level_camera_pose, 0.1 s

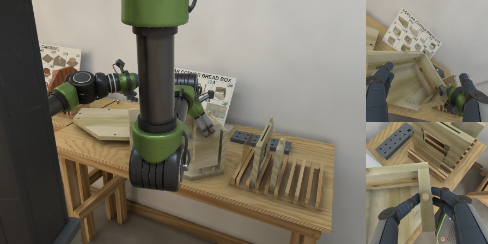R 93 471 957, 48 87 16, 33 -1 -94, 14, tips 0 -17 144, 12 14 146, -12 14 146. L -107 336 1002, 55 38 75, 79 -54 -30, 126, tips 0 75 145, 12 -74 147, -12 -74 147. Base. Camera 654, 1 42 91, 100 -2 0
R523618489548587516533499406014t500500500i500500500m500500500 L473584501555538575579446470126t500500500i500500500m500500500 B500500500

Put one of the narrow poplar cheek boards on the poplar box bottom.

R525618490548587515533499406000t500514494i500489496m500489496 L473584500
